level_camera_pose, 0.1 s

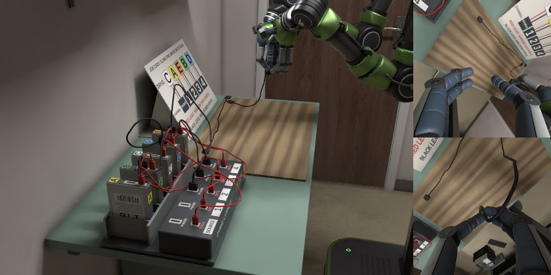R 201 434 1468, 3 100 8, 81 -7 58, 3, tips 0 -2 142, 12 12 143, -12 24 146. L 193 375 1301, -19 92 33, -30 -38 88, 32, tips 0 25 145, 12 -24 146, -12 -24 147. Base. Camera 690, -1 43 90, 100 2 0
R550609617503600508581493558003t500500500i500500500m500500500 L548594575481592533470462588032t500500500i500500500m500500500 B500500500

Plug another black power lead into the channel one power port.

R550609617503600508581493558000t500522485i500470482 Lt500500501i500499501 B500515500
